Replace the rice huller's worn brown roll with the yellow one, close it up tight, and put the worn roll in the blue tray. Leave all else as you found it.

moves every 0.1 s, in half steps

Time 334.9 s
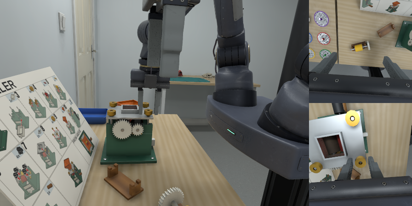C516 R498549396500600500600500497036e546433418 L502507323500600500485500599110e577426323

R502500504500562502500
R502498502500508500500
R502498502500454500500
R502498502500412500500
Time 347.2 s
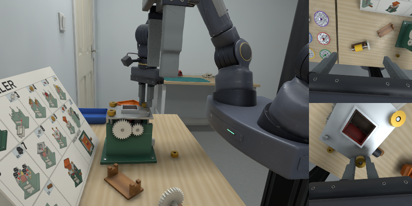C516 R494550418500600500423500564023e532432454 L502507323500600500485500599110e577426323

R502498500502390500500
R502498500500390500500
R502498500500392500500
R502498500500392500500
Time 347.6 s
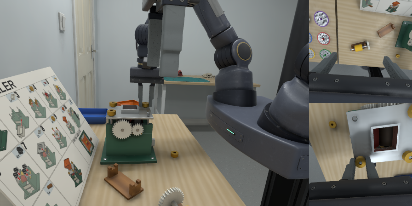C516 R494549418500600500402500479023e528434461 L502507323500600500485500599110e577426323

R502498500500392500500
R502498500500390500500
R502498500500390500500
R502498500500394500500
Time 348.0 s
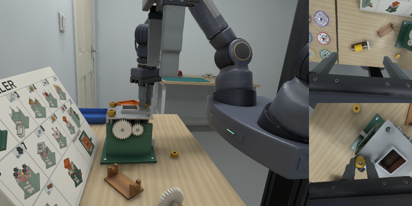C516 R494549418500600500447500415023e525437466 L502507323500600500485500599110e577426323

R504498500500392500500
R504498500500392500500
R504498502500402500513
R504498502500444500500
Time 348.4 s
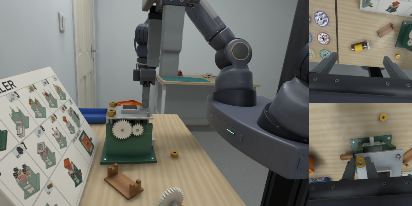C516 R494549418500600500517500401023e523441471 L502507323500600500485500599110e577426323

R504498502500496500500
R504498502500552500500
R504498502500592500500
R500500500500610500500
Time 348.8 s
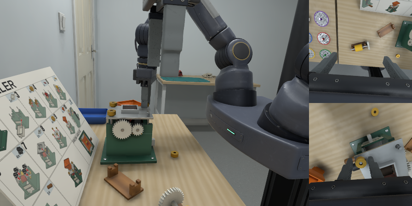C516 R495549418500600500473500404036e524439470 L502507323500600500485500599110e577426323

R500500500500612500500
R500498502500614500500
R502498502500612502500
R502498500500612500500
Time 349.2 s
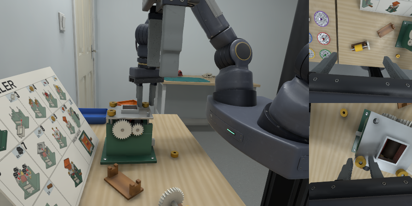C516 R495549418500600500411500455036e527436464 L502507323500600500485500599110e577426323

R502500500500612500500
R502500500500614500500
R502498502500614500500
R502498502500614500500
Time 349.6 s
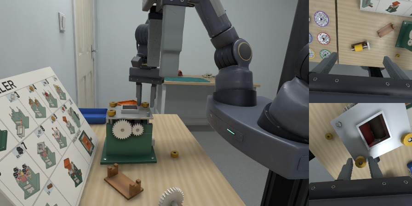C516 R494549418500600500407500537036e530433458 L502507323500600500485500599110e577426323

R502498502500614500500
R502500500500610500500
R502500500500614500500
R502498500500614500500
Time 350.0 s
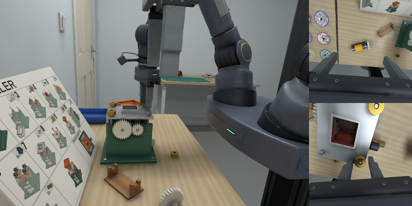C516 R494549418500600500464500593036e533431451 L502507323500600500485500599110e577426323

R502498502500614500500
R502498502500614500500
R502500502500614500500
R502500500500610502500
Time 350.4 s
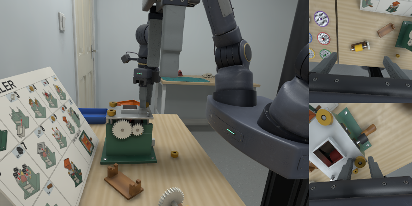C516 R494549418500600500546500589036e536430444 L502507323500600500485500599110e577426323

R502498500500610502500
R502498502500612500500
R500498502500612500500
R500500502500612500500
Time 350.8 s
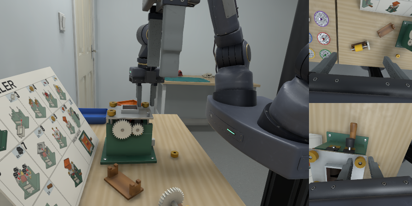C516 R494549418500600500597500525036e540429435 L502507323500600500485500599110e577426323

R502500500500612500500
R502500502500612500500
R502498502500604502476
R502498502500560502500
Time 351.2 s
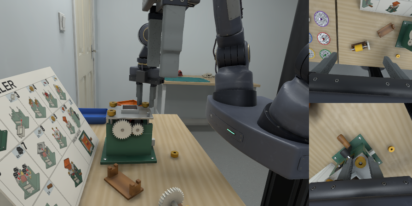C516 R494549418500600500588500452036e544431425 L502507323500600500485500599110e577426323

R502500502500504500500
R502500502500448500500
R502498502500408500500
R502498502500390500500
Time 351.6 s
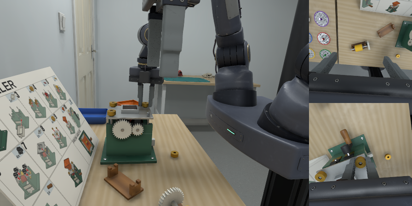C516 R494549418500600500600500493024e543430428 L502508323500600500485500599110e577426323

R502498502500388500500
R502498500500386500500
R502498500500388498500
R504498500500384498500
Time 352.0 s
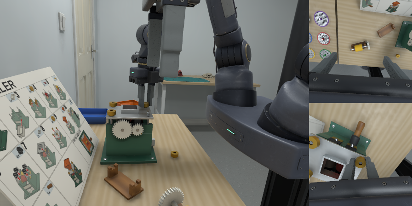C516 R494549418500600500571500570024e539429438 L502507323500600500485500599110e577426323

R504498502500386500500
R504498502500388500500
R504498502500386498500
R504498502500388498500
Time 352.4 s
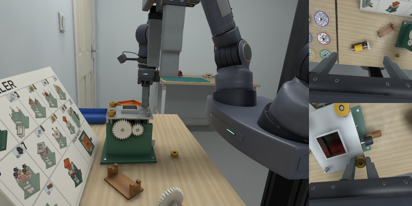C516 R494549418500600500496500600024e535430447 L502507323500600500485500599110e577426323

R504498502500388500500
R504498502500386500500
R504498502502386500500
R502498502502388500500
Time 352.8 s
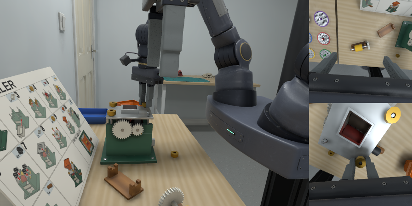C516 R494549418500600500423500564023e532432454 L502507323500600500485500599110e577426323

R502498502500388500500
R502498502500386500500
R502498502502388500500
R502498502500388500500
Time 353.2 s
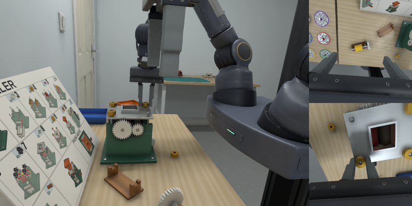C516 R494549418500600500401500486023e529434461 L502507323500600500485500599110e577426323

R502498502500388500500
R502498502500388500500
R502498502500388500500
R502498502502388500500
